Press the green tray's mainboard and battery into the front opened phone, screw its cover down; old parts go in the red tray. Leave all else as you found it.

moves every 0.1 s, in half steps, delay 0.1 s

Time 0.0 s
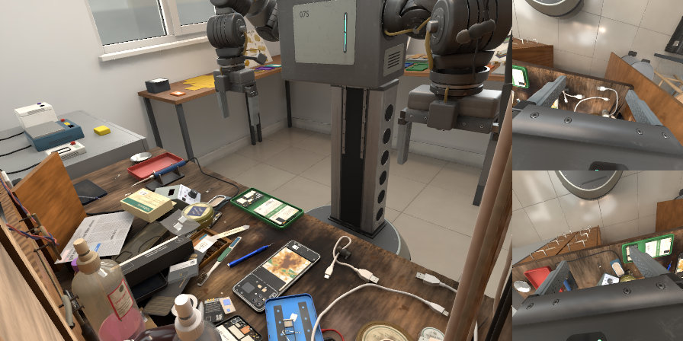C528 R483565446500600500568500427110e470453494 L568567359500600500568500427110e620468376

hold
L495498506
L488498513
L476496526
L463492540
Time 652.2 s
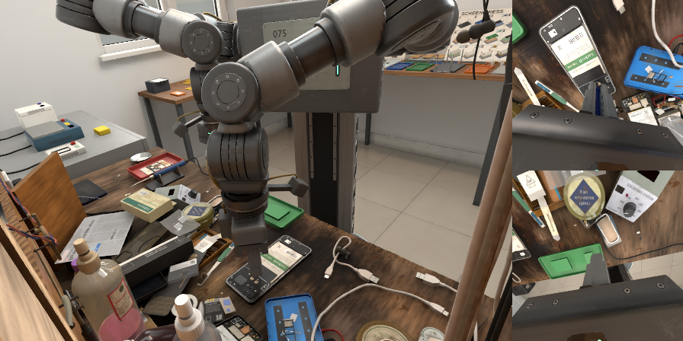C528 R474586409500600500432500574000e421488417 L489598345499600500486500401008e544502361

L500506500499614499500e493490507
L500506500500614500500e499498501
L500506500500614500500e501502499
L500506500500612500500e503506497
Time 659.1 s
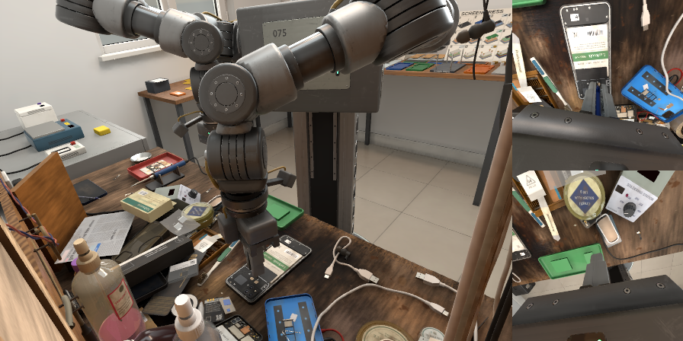C528 R474586409500600500432500574000e421488417 L489598345500600500525500403008e545505359

L500506500500614500500
L500506500500614500500
L500506500500612500500
L500506500500614500500e497496503
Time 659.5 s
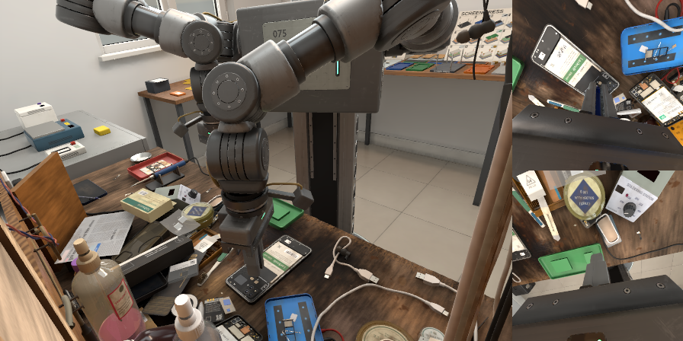C528 R474586409500600500432500574000e421488417 L489598345499600500457500410008e544501361

L500506500500614500500e499508499
L500506500500612500500e499506499
L500506500500612500500e496502502
L500506500500604500500e497506500
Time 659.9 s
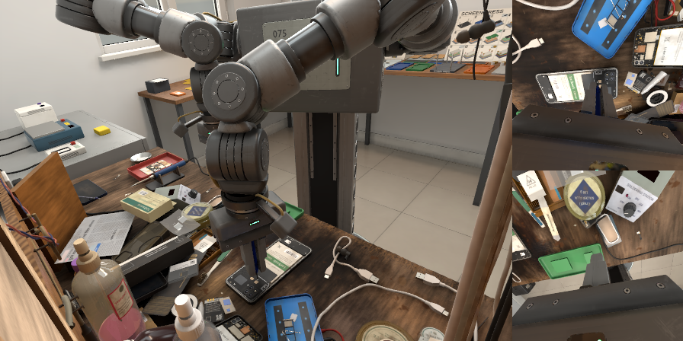C528 R474586409500600500432500574000e421488417 L489598345500600500405500468008e544500361

L500506500500570500500
hold
hold
hold
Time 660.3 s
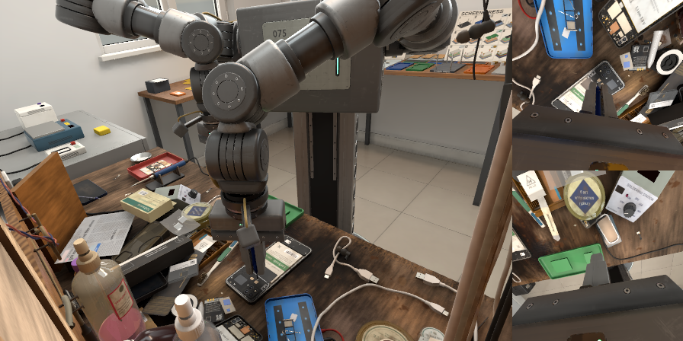C528 R474586409500600500432500574000e421488417 L489598345500600501401500517008e544500361

hold
L499506501500548500500e497506500
L499506501500594500500e496504502
L500506500500616500500e497506500
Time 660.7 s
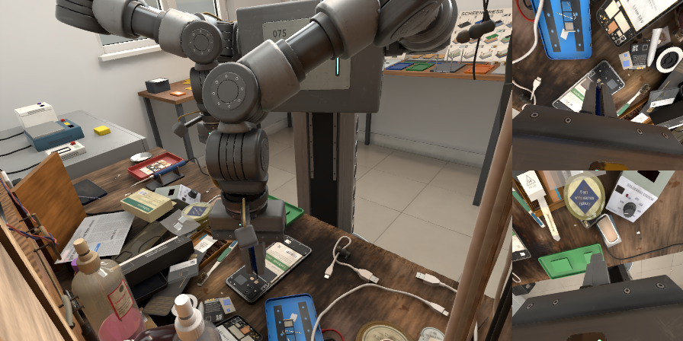C528 R474586409500600500432500574000e421488417 L489598345500600500404500528008e544500361

L500506500500620500500e500502500
L501506501500620500500e503506497
L501506501500620500500e497504500
L500506500500620500500e501504499
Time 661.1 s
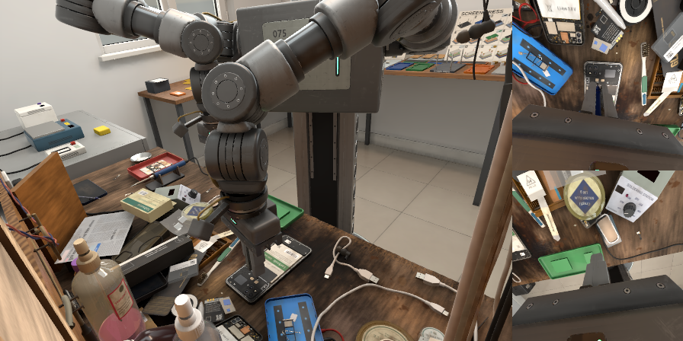C528 R474586409500600500432500574000e421488417 L489598345500600500455500589008e543500362

L500506500500622500500e496502502
L501506501500620500500e497504500
L501506501501620499500e496504502
L500506500501620499500e497508500
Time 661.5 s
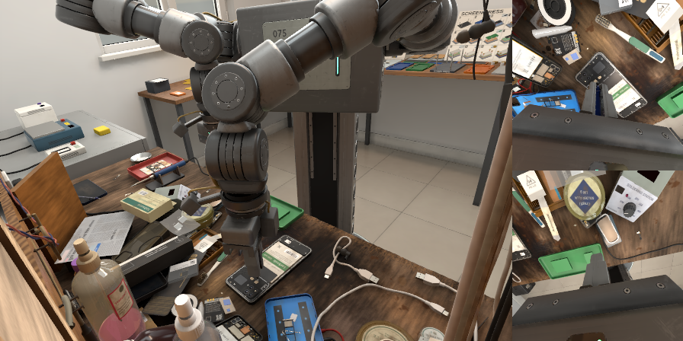C528 R474586409500600500432500574000e421488417 L489598345500600500537500593008e543500362

L500506500500612500500
L501506501500574500500
hold
hold
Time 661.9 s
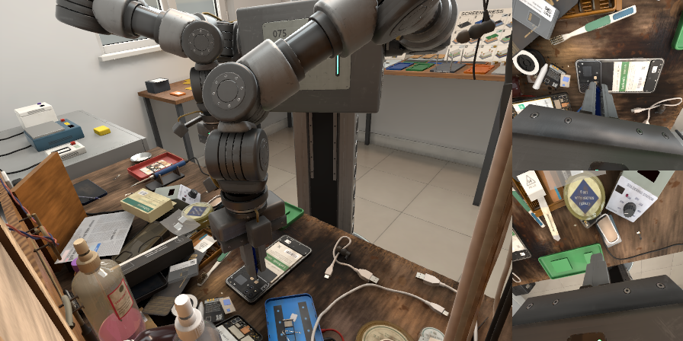C528 R474586409500600500432500574000e421488417 L489598345500600500589500545008e543499362

L500506500501502499500
hold
hold
L501500501
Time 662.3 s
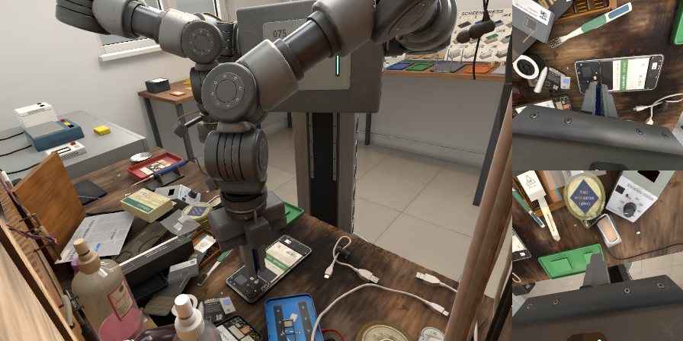C528 R474586409500600500432500574000e421488417 L489598345500600500590500543008e542499363

L501496501500492500500
L500496500500454500500
L500498500500410500500
L500500500500386500500
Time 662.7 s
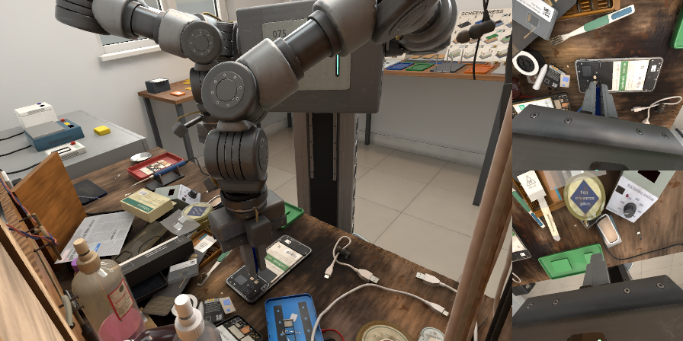C528 R474586409500600500432500574000e421488417 L489598345500600500585500553008e543499362

L500500500500382500500
L500500500500382500500
L500500500499382499500
L500500500499382499500
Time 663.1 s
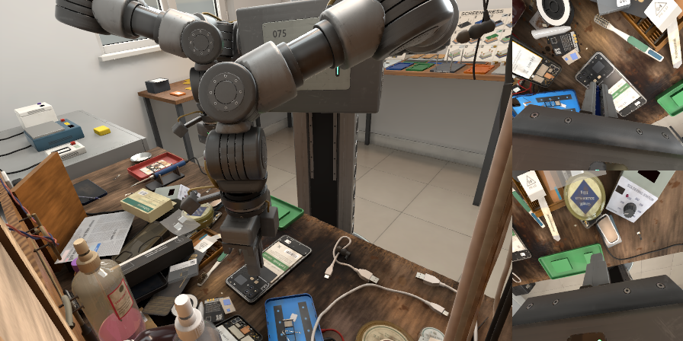C528 R474586409500600500432500574000e421488417 L489598345500600501507499600008e545507359

L499500501500384500500e504512496
L501500501500382500500e501504499
L500498500500382500500e499494501
L500500500500380500500e504496498
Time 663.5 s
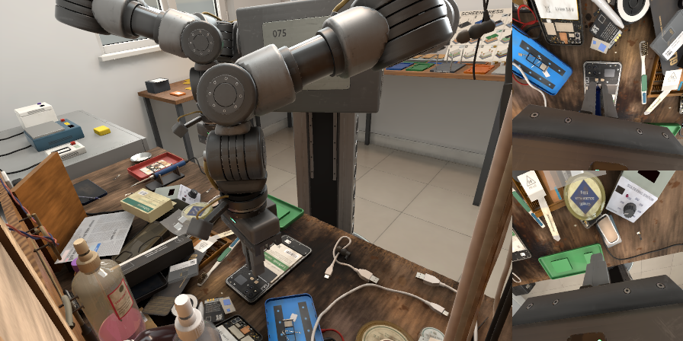C528 R474586409500600500432500574000e421488417 L489598345500600500439500579008e546509359

L500498500500380500500e500498500
L500500500500382500500e500500500
L500500500500382500500e500500500
L500500500500382500500e500500500
